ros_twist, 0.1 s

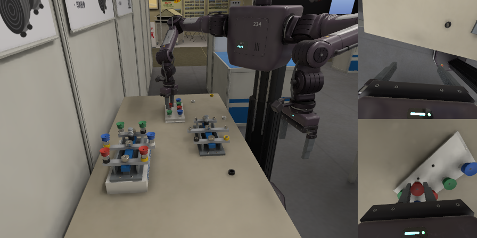R 304 -376 62, 0 1 -100, -98 -20 0, 32. L 436 381 191, 0 0 -100, -52 -86 0, 110. Base. Camera 1149 624 609, -61 -66 -44, -73 68 -2

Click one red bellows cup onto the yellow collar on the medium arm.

right_twist: {linear: {x: 0.028, y: 0.220, z: 0.108}, angular: {x: 0.00, y: 0.00, z: 0.00}}
right_gripper: {position: 0.000}
left_twist: {linear: {x: 0.000, y: 0.000, z: 0.000}, angular: {x: 0.00, y: 0.00, z: 0.00}}
left_gripper: {position: 0.110}
cmd_vel: {linear: {x: 0.000, y: 0.000}, angular: {z: 0.00}}
